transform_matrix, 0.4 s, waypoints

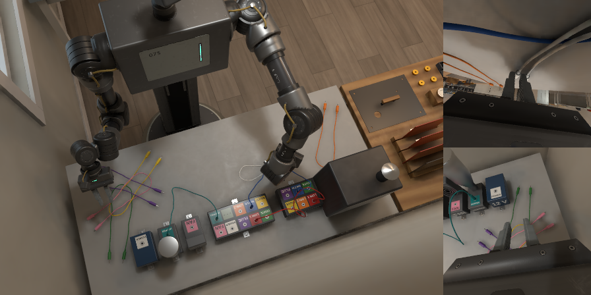R 410 -381 162, 65 0 -76, 0 -100 0, 26. L 394 388 20, -48 53 -70, -74 -68 0, 11. Base. Camera 779 -93 1489, -31 12 -94, 32 95 2
right matrix: 0.762 -0.003 0.648 0.410 -0.005 -1.000 0.002 -0.381 0.648 -0.005 -0.762 0.162; gripper: 0.026
left matrix: 0.475 -0.737 -0.480 0.394 -0.517 -0.676 0.525 0.388 -0.712 -0.002 -0.703 0.020; gripper: 0.011
base: 0.000 0.000 0.000

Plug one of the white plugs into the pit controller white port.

right matrix: 0.762 -0.003 0.647 0.410 -0.004 -1.000 0.001 -0.380 0.647 -0.003 -0.762 0.162
left matrix: 0.475 -0.739 -0.478 0.393 -0.520 -0.674 0.525 0.389 -0.710 -0.001 -0.704 0.018; gripper: 0.000
